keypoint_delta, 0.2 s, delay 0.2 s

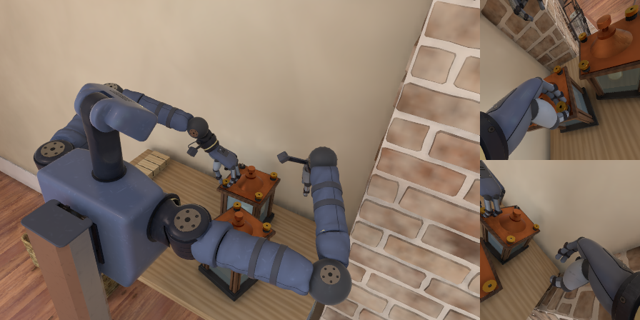R 262 791 920, 1 100 6, 18 -6 98, 37, tips 15 21 125, 23 72 125, 6 73 125, -10 40 66, -21 39 59. L 15 921 1074, 5 100 -1, -96 5 27, 17, tips 17 -31 124, 24 -62 125, 6 -63 125, -10 -40 60, -21 -39 55. Base. Camera 1994, 4 61 79, 100 -7 0

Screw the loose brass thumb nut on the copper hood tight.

R500500500t500500500i500500500m500500500r500500500l500500500 L504500505517500501474501484t496491497i499505499m500505498r500499497l500499497 B500500500
